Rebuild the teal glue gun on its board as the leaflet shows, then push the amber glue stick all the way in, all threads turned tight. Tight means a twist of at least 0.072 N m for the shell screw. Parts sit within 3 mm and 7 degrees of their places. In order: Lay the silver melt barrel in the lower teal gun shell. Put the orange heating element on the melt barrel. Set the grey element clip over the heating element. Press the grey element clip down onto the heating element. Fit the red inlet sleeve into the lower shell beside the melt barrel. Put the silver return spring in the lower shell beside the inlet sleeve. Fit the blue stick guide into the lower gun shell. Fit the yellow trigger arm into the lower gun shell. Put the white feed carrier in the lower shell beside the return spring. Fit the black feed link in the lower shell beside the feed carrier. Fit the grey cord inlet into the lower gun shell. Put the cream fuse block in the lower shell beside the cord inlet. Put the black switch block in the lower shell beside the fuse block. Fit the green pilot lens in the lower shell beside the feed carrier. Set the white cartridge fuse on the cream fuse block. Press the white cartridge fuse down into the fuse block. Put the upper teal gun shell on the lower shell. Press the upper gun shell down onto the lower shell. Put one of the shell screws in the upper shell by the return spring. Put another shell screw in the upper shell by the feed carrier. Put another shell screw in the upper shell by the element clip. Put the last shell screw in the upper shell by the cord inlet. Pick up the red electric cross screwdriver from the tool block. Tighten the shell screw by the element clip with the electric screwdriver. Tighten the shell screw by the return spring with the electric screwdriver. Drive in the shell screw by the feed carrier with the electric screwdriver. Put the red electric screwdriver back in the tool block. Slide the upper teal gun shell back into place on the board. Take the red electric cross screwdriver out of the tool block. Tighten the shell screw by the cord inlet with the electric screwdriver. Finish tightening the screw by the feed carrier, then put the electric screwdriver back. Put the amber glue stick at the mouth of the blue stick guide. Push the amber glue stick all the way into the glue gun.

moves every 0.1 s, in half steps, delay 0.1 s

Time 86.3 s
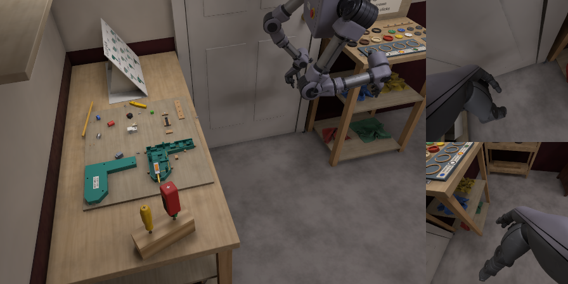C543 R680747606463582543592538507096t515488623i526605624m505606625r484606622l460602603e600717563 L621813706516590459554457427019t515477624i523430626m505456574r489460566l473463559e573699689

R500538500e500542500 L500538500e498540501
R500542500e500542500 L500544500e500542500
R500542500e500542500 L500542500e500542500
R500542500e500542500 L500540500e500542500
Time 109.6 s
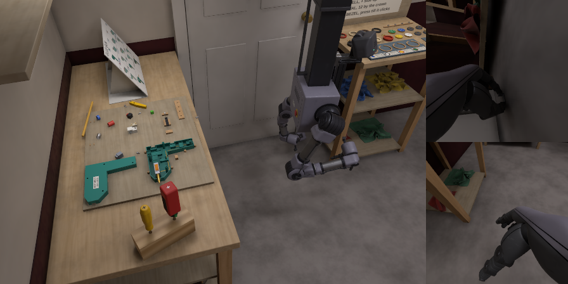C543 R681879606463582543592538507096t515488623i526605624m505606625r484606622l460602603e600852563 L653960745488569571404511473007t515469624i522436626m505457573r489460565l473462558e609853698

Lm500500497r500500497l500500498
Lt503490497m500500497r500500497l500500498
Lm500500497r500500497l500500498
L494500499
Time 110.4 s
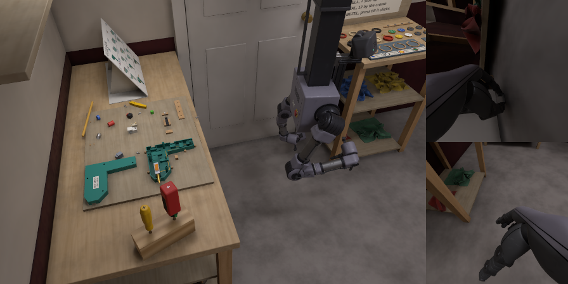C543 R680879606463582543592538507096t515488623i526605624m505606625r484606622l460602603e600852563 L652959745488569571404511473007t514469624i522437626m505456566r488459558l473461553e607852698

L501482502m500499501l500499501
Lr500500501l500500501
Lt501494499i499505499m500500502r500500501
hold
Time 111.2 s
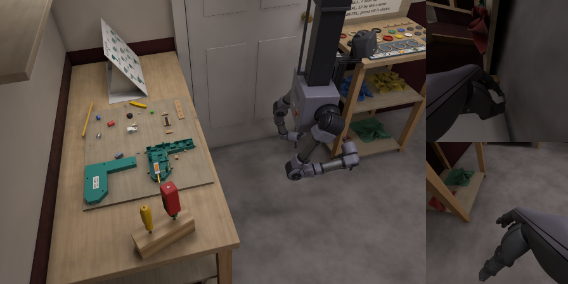C543 R681878606463582543592538507096t515488623i526605624m505606625r484606622l460602603e600852563 L652952745488570571404511473008t515470624i522437626m505456567r488458558l473461553e598848698

L461384486502468479500t501493498i499508498m500500499
L449388480504456470500t501491498r500500499l500500499
L442398477503448466500t502490497i499509497m500500498r500499498l500499498
L439416477503444463500t502489497i499511496m500500498r500499498
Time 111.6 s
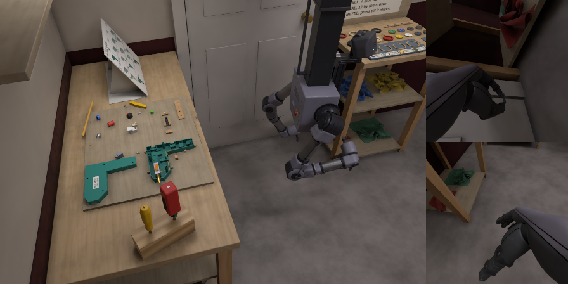C543 R680879606463582543592539507096t515488623i526605624m505606625r484606622l460602603e600852563 L644928742483572567415524453008t514469624i522437626m505456566r488458559l473461554e580837695

L439430477503444463500t503488497i499512496m500499498r500499498l500499499
L438440478503444463500l500500499
L435448477503444463500m500500499l500500499
L435456477503444463500
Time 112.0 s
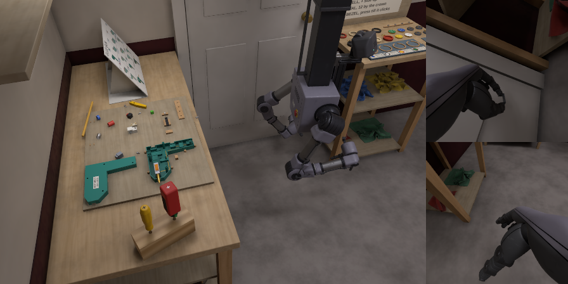C543 R680879606463582543592538507096t515488623i526605624m505606625r484606622l460602603e600852563 L631912737477577559450543425008t514469624i522438626m505455564r488457556l472460552e570831686

L437462476503442463500
L437468476505444465500
L438476478503444466500
L441490478501448467500
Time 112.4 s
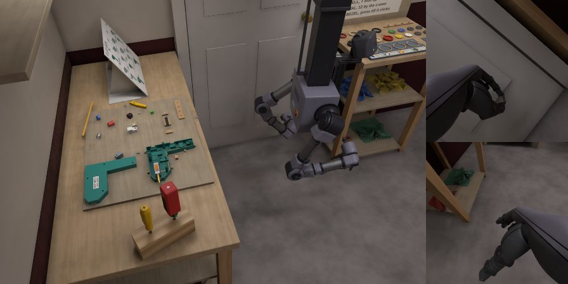C543 R680879606463582543592538507096t515488623i526605624m505606625r484606622l460602603e600852563 L617904731476583551498552415007t515469624i522438626m505455563r488457556l472460551e566826678

L447504481502454472500
L468506489502470482500t502491497i499510497
Lt502489497i499511497
L500500500t502490497i499510497
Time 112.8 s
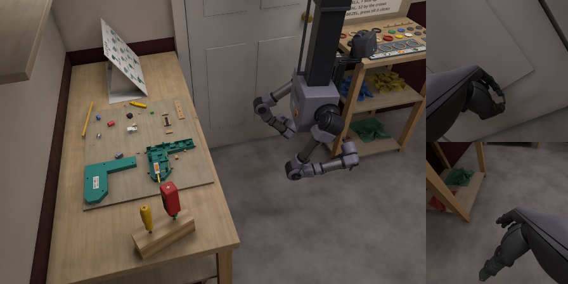C543 R680879606463582543592538507096t515488623i526605624m505606625r484606622l460602603e600852563 L607904727478587544535549421007t515469624i522438626m505455563r488457556l472460551e565824674

Lt502494498i499507498
Lt502495499i499505498m500500501r500501501l500500501
R500496500 L500496500m500501502r500501502l500501502
R500490500e500490500 L500490500m500501503r500501502e500490500
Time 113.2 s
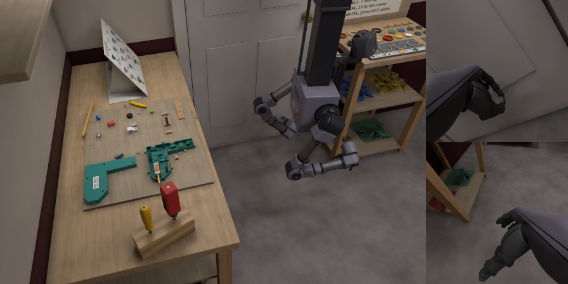C543 R680879606463582543592538507096t515488623i526605624m505606625r484606622l460602603e600852563 L607904727478587544536549421008t515470624i522437626m505455563r488457556l472460551e565824674

R500484500e500482500 L500484500r500501502e501482502
R500478500e497474500 L500478500e501476502
R500474500e500470500 L500474500e501472502
R500466500e500464500 L500466500e501466502
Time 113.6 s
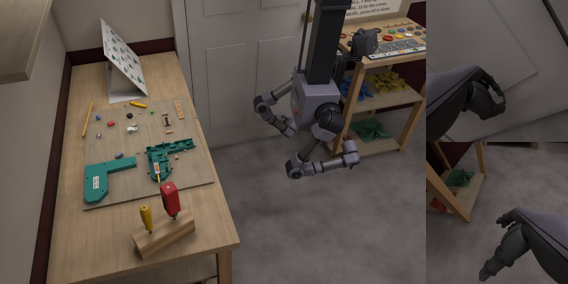C543 R680875606463582543592538507096t515488623i526605624m505606625r484606622l460602603e600849563 L607900727478587544536549421008t515470624i522437626m505456566r488459559l473461553e565821674

R500458500e500460500 L500458500e500460500
R500454500e502460499 L500454500e498456501
R500450500e503460500 L500450500e496454501
R500448500e503460500 L500448500e497452500
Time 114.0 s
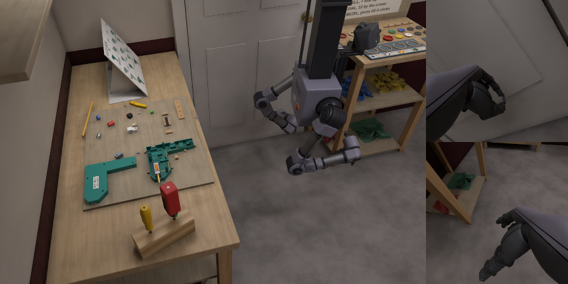C543 R680866606463582543592538507096t515488623i526605624m505606625r484606622l460602603e601840563 L607892727478587544536549421008t515470624i522437626m505456566r488459559l473461553e564812674

R500456500e500460500 L500456500e500458500
R500462500e500458500 L500462500e501460502
R500460500e500458500 L500460500e500460500
R500456500e500458500 L500458500e500458500
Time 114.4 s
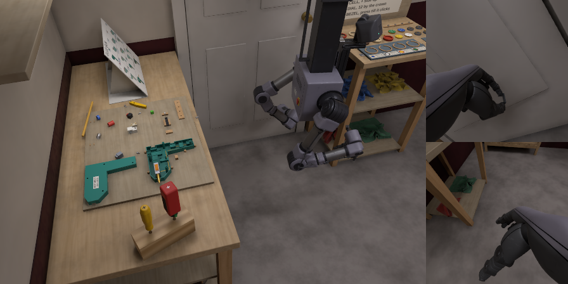C543 R680856606463582543592538507096t515488623i526605624m505606625r484606622l460602603e601831563 L607881727478587544536549421008t515470624i522437626m505456566r488459559l473461553e564802674

R500456500e500458500 L500456500e500458500
R500460500e500458500 L500460500e500458500
R500460500e500458500 L500460500e500460500
R500460500e500458500 L500460500e500460500
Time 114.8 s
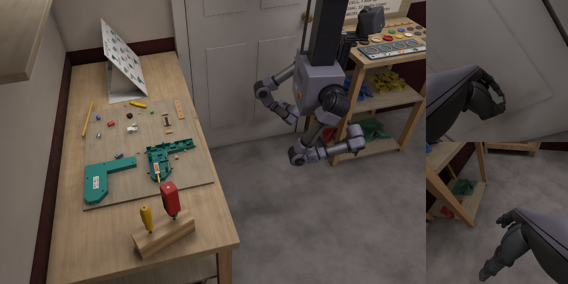C543 R680847606463582543592538507096t515488623i526605624m505606625r484606622l460602603e601822563 L607872727478587544536549421008t515470624i522437626m505456566r488459559l473461553e564793674

R500460500e500458500 L500460500e500460500
R500460500e500460500 L500460500e500460500
R500458500e500460500 L500458500e500460500
R500458500e500458500 L500458500e500458500
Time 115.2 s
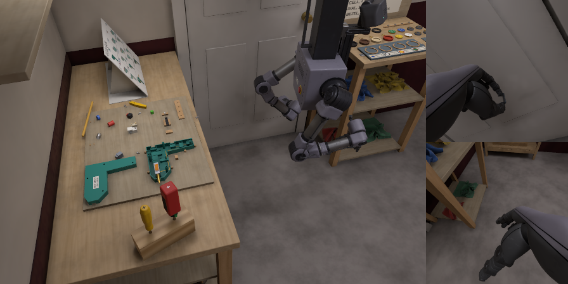C543 R680838606463582543592538507096t515488623i526605624m505606625r484606622l460602603e601814563 L607863727478587544536549421008t515470624i522437626m505456566r488459559l473461553e564785674

R500462500e500460500 L500462500e501462502
R500460500e500460500 L500460500e500460500
R500460500e500460500 L500460500e500460500
R500462500e500460500 L500460500e500460500
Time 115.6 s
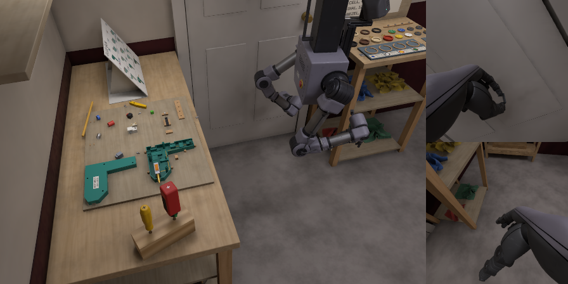C543 R680829606463582543592538507096t515488623i526605624m505606625r484606622l460602603e601805563 L607854727478587544536549421008t515470624i522437626m505456566r488459559l473461553e564776674

R500462500e500460500 L500462500e500460500
R500460500e500458500 L500460500e500460500
R500456500e500458500 L500458500e500458500
R500458500e500458500 L500458500e500458500
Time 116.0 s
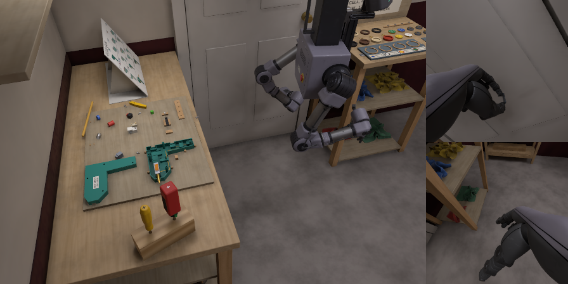C543 R680821606463582543592538507096t515488623i526605624m505606625r484606622l460602603e601796563 L607846727478587544536549421008t515470624i522437626m505456566r488459559l473461553e564767674

R500458500e500458500 L500458500e500458500
R500460500e500458500 L500460500e500460500
R500458500e500458500 L500458500e500458500
R500456500e500458500 L500456500e500458500
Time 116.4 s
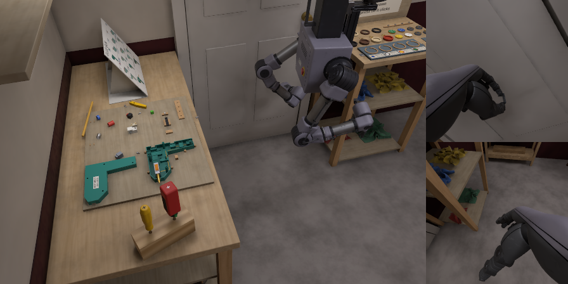C543 R680812606463582543592538507096t515488623i526605624m505606625r484606622l460602603e601787563 L607837727478587544536549421008t515470624i522437626m505456566r488459559l473461553e564758674

R500460500e500458500 L500460500e500460500
R500458500e500458500 L500458500e500458500
R500458500e500456500 L500458500e500458500
R500458500e500458500 L500456500e500458500
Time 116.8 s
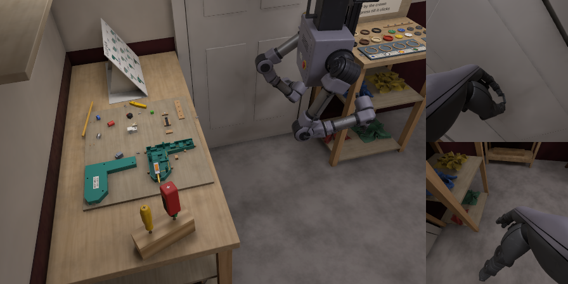C543 R680802606463582543592538507096t515488623i526605624m505606625r484606622l460602603e601778563 L607828727478587544536549421008t515470624i522437626m505456566r488459559l473461553e564749674

R500460500e500458500 L500460500e500460500
R500458500e500458500 L500458500e500458500
R500458500e500458500 L500460500e500458500
R500458500e500460500 L500458500e500458500
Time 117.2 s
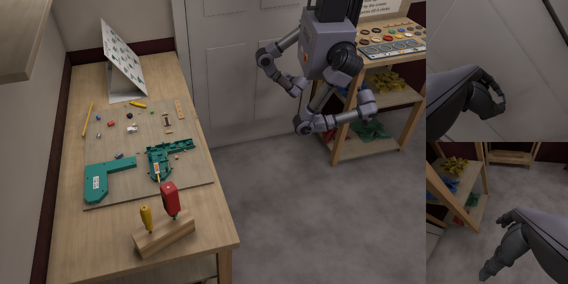C543 R680793606463582543592538507096t515488623i526605624m505606625r484606622l460602603e601769563 L607819727478587544536549421008t515470624i522437626m505456566r488459559l473461553e564740674

R500460500e500460500 L500458500e500460500
R500460500e500458500 L500458500e500458500
R500464500e497458500 L500464500e503462500
R500470500e496458501 L500470500e506466501
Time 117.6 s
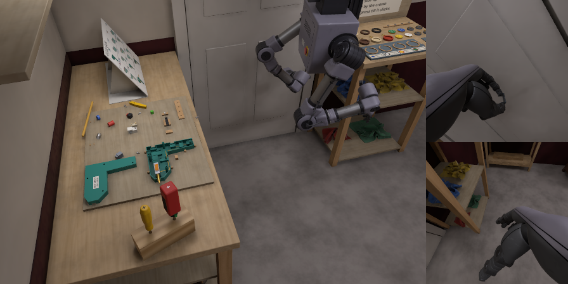C543 R680785606463582543592538507096t515488623i526605624m505606625r484606622l460602603e601760563 L607809727478587544536549421008t515470624i522437626m505456566r488459559l473461553e564731674

R500476500e496464501 L500476500e504472502
R500482500e498476501 L500482500e503480500
R500490500e500490500 L500490500e500490500
R500494500
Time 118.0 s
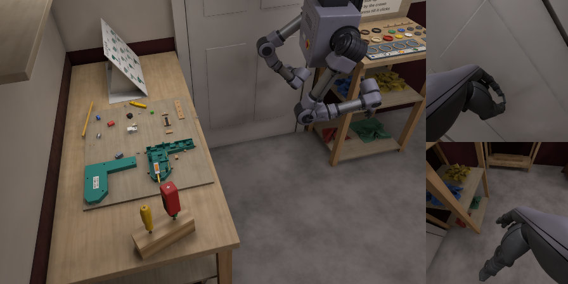C543 R680779606463582543592538507096t515488623i526605624m505606625r484606622l460602603e600752563 L607804727478587544536549421008t515470624i522437626m505456566r488459559l473461553e565725674

hold
hold
hold
R500496500 L500496500
R500492500e500490500 L500490500e500490500
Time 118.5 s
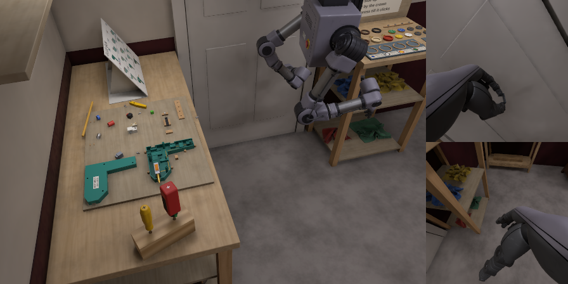C543 R680779606463582543592538507096t515488623i526605624m505606625r484606622l460602603e600752563 L607804727478587544536549421008t515470624i522437626m505456566r488459559l473461553e565724674

R500484500e498482501 L500482500e500482500
R500476500e498474501 L500476500e500474500
R500468500e500468500 L500470500e500468500
R500460500e500462500 L500462500e500462500
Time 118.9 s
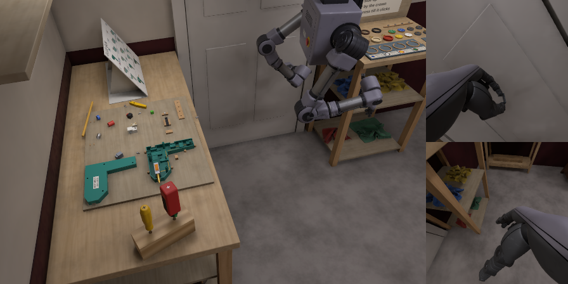C543 R680775606463582543592538507096t515488623i526605624m505606625r484606622l460602603e600749563 L607800727478587544536549421008t515470624i522437626m505456566r488459559l473461553e565721674

R500452500e502460499 L500452500e497456500
R500446500e504460499 L500446500e496452501
R500450500e503460500 L500450500e497454500
R500456500e500458500 L500456500e500458500
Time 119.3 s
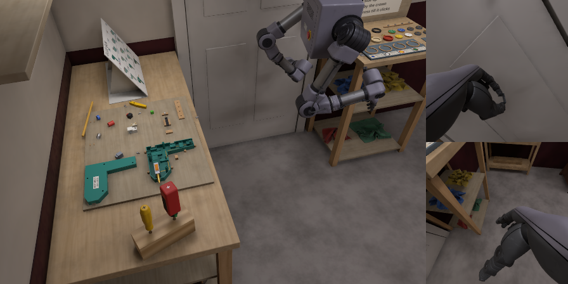C543 R680765606463582543592538507096t515488623i526605624m505606625r484606622l460602603e601740563 L607790727478587544536549421008t515470624i522437626m505456566r488459559l473461553e564711674

R500460500e500458500 L500460500e500460500
R500460500e500458500 L500460500t500494498m500500501l500500501e500460500
R500460500e500458500 L500460500e500458500
R500456500e500458500 L500456500e500456500
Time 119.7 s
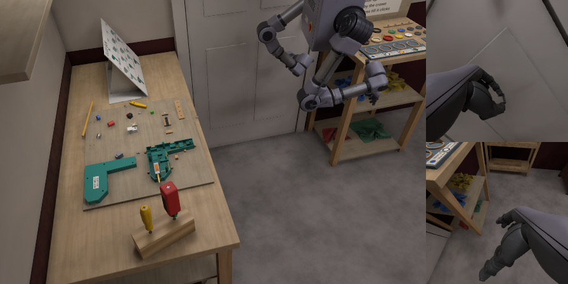C543 R680756606463582543592538507096t515488623i526605624m505606625r484606622l460602603e601731563 L607781727478587544536549421008t515470624i522437626m505456566r488459559l473461553e564702674

R500460500e500458500 L500460500e500460500
R500458500e500460500 L500458500e500460500
R500458500e500458500 L500458500e500458500
R500460500e500458500 L500460500e500458500
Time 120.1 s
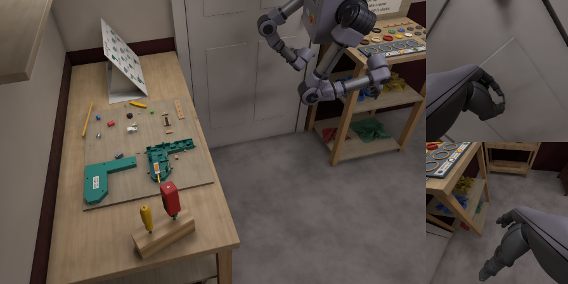C543 R680747606463582543592538507096t515488623i526605624m505606625r484606622l460602603e601722563 L607772727478587544536549421007t514469624i522437626m505456567r488459559l473461554e564693674

R500458500e500458500 L500458500e500458500
R500458500e500458500 L500458500e500458500
R500458500e500458500 L500458500e500458500
R500460500e500458500 L500460500e500460500
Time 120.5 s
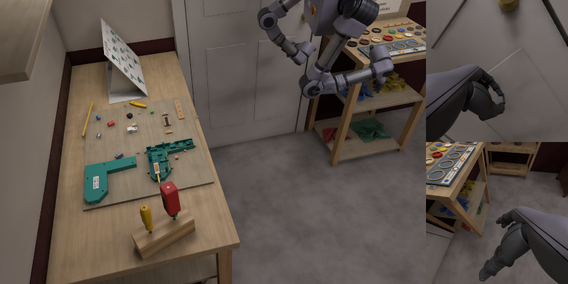C543 R680738606463582543592538507096t515488623i526605624m505606625r484606622l460602603e601713563 L607763727478587544536549421007t514469624i522437626m505456567r488459559l473461554e564684674

R500460500e498458501 L500460500e500460500
R500458500e500458500 L500458500t502494499e500458500
R500456500e500458500 L500456500e500458500
R500456500e500458500 L500456500e500456500
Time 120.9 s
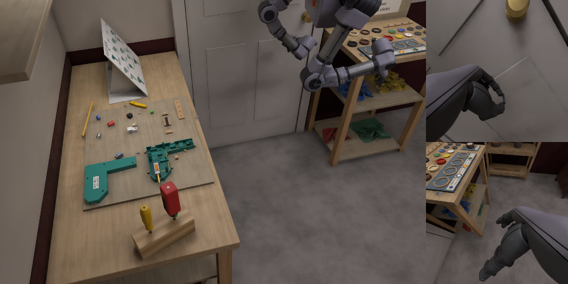C543 R680729606463582543592538507096t515488623i526605624m505606625r484606622l460602603e601704563 L607754727478587544536549421007t514469624i522437626m505456567r488459559l473461554e564675674

R500458500e500458500 L500458500e500458500
R500462500e500460500 L500460500e500460500
R500462500e500460500 L500462500e500460500
R500458500e500458500 L500460500e500460500
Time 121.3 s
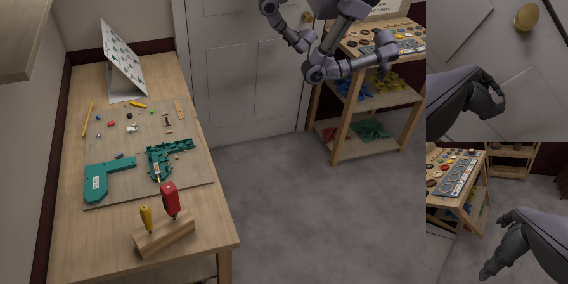C543 R680720606463582543592538507096t515488623i526605624m505606625r484606622l460602603e601695563 L607745727478587544536549421008t514469624i522437626m505456567r488459559l473461554e564666674

R500458500e500458500 L500460500e500460500
R500458500e500458500 L500458500e500458500
R500460500e500458500 L500460500e500460500
R500460500e498458501 L500460500e500460500
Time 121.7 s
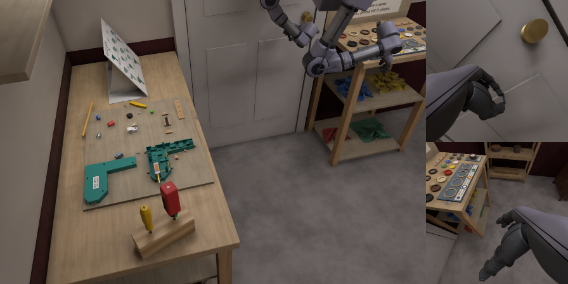C543 R680711606463582543592538507096t515488623i526605624m505606625r484606622l460602603e601686563 L607736727478587544536549421008t514469624i522437626m505456567r488459559l473461554e564657674

R500466500e497458500 L500464500e503462500
R500472500e496458501 L500472500e506466501
R500478500e496468501 L500478500e503474500
R500488500e498486501 L500488500
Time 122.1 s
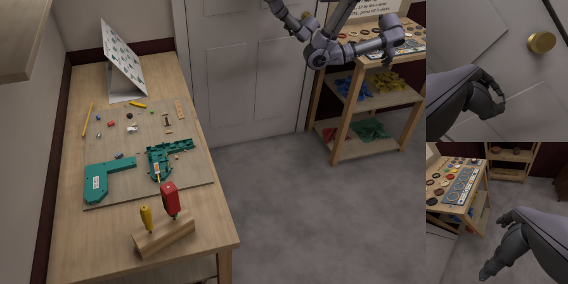C543 R681703606463582543592538507096t515488623i526605624m505606625r484606622l460602603e601677563 L607729727478587544536549421008t514469624i522437626m505456567r488459559l473461554e565649674

hold
hold
hold
B500500502
B498500507
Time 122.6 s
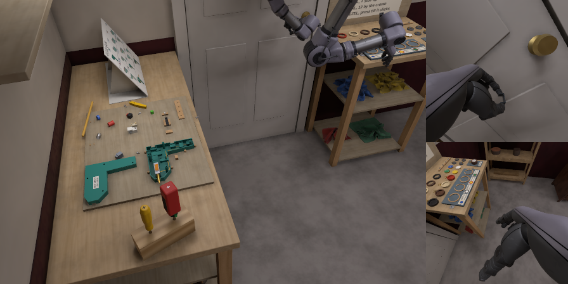C543 R680702606463582543592538507096t515488623i526605624m505606625r484606622l460602603e600675563 L607727727478587544536549421008t514469624i522437626m505456567r488459559l473461554e565647674

B497501514
B495502522
B494502529
B493502535
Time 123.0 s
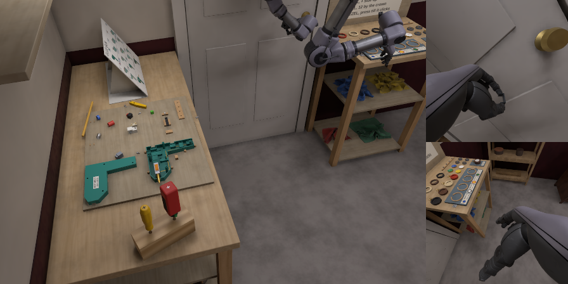C543 R680702608461582541592538510096t515488623i526605624m505606625r484606622l460602603e602675563 L601727727476587543539549422008t514469624i522437626m505456567r488459559l473461554e561647672

B492502541
B490503546
B489503552
B488503558
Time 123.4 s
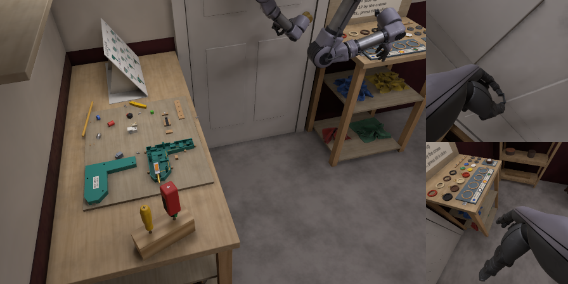C543 R678702616456582536590538521096t515488623i526605624m505606625r484606622l460602603e605675562 L585727724471587540548549427008t514469624i522437626m505456567r488459559l473461554e552647665

B487503562
B486504566
B485504571
B484504576
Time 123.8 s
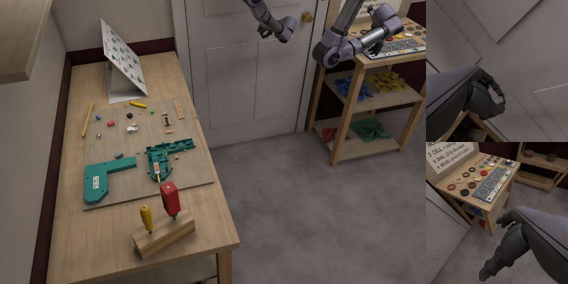C543 R672702627450582528584538537096t515488623i526605624m505606625r484606622l460602603e611675560 L561727716464587534560549437008t514469624i522437626m505456567r488459559l473461554e540647652

B483504578
B483504580
B483504581
B482504583
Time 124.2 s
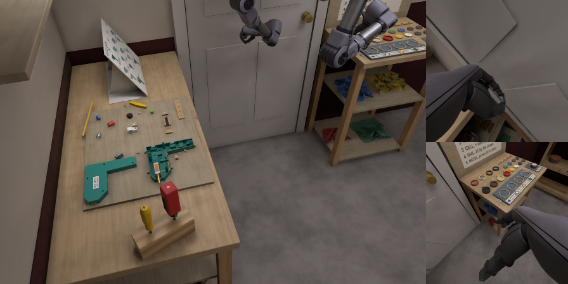C543 R662702639445582515573539556096t515488623i526605624m505606625r484606622l460602603e618675560 L533727700457587525573549453008t514469624i522437626m505456567r488459559l473461554e528647632

B482504584
B482504586
B483504584
B482504583
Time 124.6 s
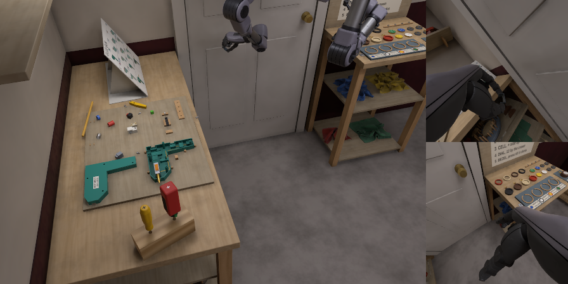C543 R648702649443582501557539573096t515488623i526605624m505606625r484606622l460602603e626675562 L508727676452587513583549473008t514469624i522437626m505456567r488459559l473461554e520647609

B482504582
B483504580
B484504579
B484504575
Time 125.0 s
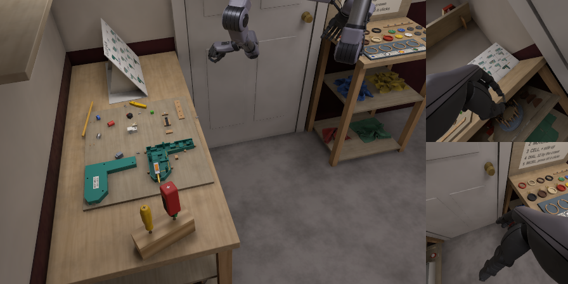C543 R633702656445582487537539585096t515488623i526605624m505606625r484606622l460602603e633675565 L491727647451587501587549495008t514469624i522437626m505456567r488459559l473461554e519647585

B485504572
B486504566
B487503562
B488503557
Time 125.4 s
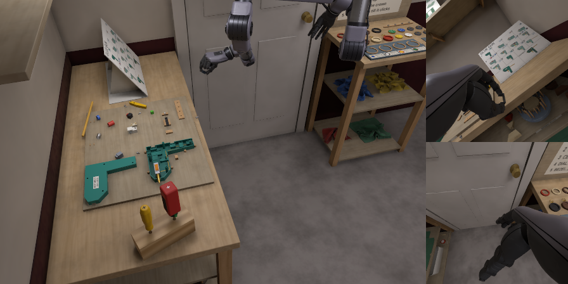C543 R619702658449582475518538591096t515488623i526605624m505606625r484606622l460602603e638675570 L482727618452587490586549514008t514469624i522437626m505456567r488459559l473461554e522647564

B489503551
R500500500 B490503546
B492502541
B493502535
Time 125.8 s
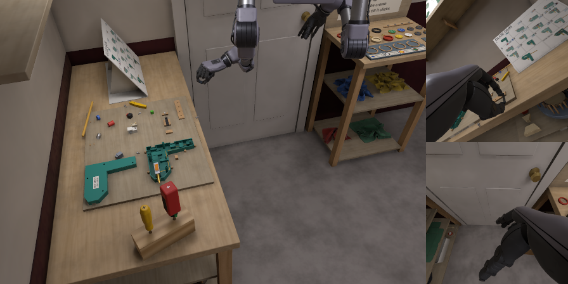C543 R608702657453582467503538592096t515488623i526605624m505606625r484606622l460602603e642675573 L479727597454587483583549527008t514469624i522437626m505456567r488459559l473461554e528647549

B494502528
B496501521
B497501513
B499500506
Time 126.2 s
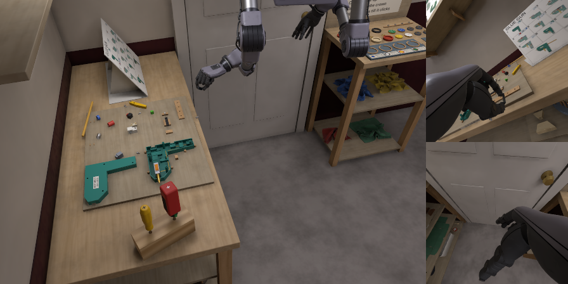C543 R602702656456582463495539592096t515488623i526605624m505606625r484606622l460602603e643675576 L479727585455587479580549534008t514469624i522437626m505456567r488459559l473461554e532647542

B500501504
B502502508
B503504515
B504506524
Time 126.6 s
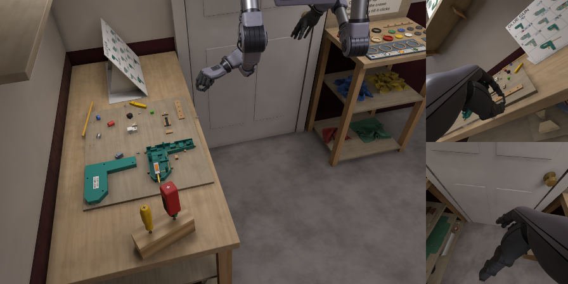C543 R601702657457582462493538592096t515488623i526605624m505606625r484606622l460602603e643675577 L480727583456587478579549536008t514469624i522437626m505456567r488459559l473461554e533647541

B505508532
B507510540
B509511545
B510512551
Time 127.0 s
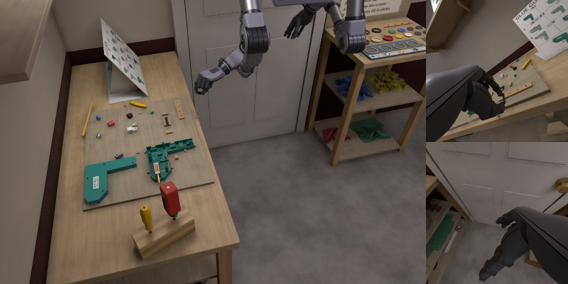C543 R592702660461582459485538591096t515488623i526605624m505606625r484606622l460602603e642675585 L478727575458587474576549543008t514469624i522437626m505456567r488459559l473461554e535647538

B510514558
B511516565
B512518569
B513519572
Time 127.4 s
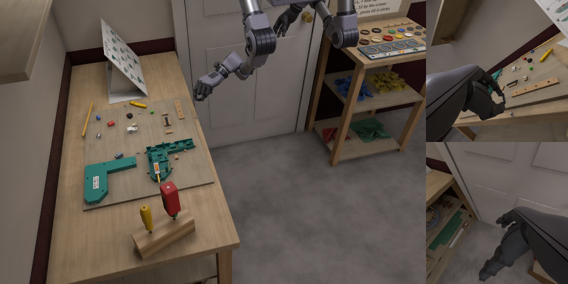C543 R576702665469582453469538587096t515488623i526605624m505606625r484606622l460602603e638675599 L478727561463587467567549555008t514469624i522437626m505456567r488459559l473461554e541647535

B514520577
B514520581
B514520581
B514521582
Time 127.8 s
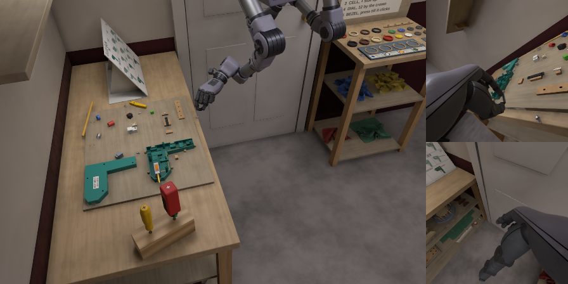C543 R553702666480582447450538578096t515488623i526605624m505606625r484606622l460602603e628675616 L481727544472587460553549569008t514469624i522437626m505456567r488459559l473461554e548647532

B514521582
Lt503495499 B514521584
Lt503494499 B514521583
Lm500500499 B514521582
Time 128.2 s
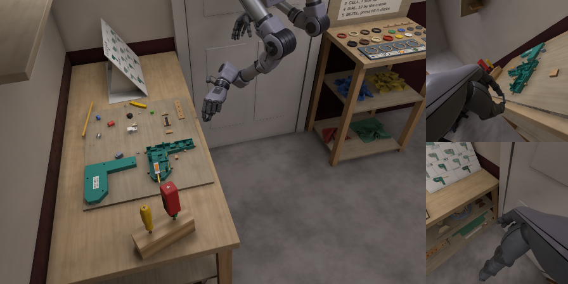C543 R528702662494582443433538563096t515488623i526605624m505606625r484606622l460602603e614675632 L489727525482587454534549580008t515469624i522437626m505456567r488459559l473461554e557647530

Lt501493499 B514520580
Lt500492498i499507498l500500499 B514519577
Lt500494498 B513518571
Li499506499 B512517566
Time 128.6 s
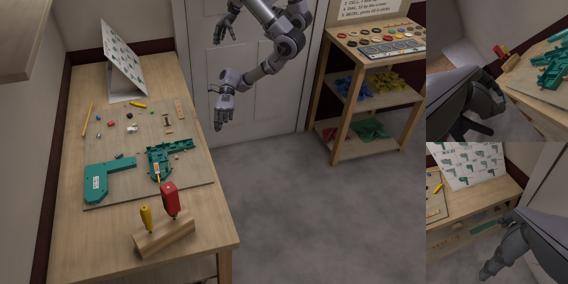C543 R506702652508582444419538545096t515488623i526605624m505606625r484606622l460602603e596675643 L501727510494587451514549586008t515469624i522437626m505456566r488459559l473461554e566647531

B510515560
B509514556
Lt502495499l500500501 B509513551
Lt502494499 B508511543
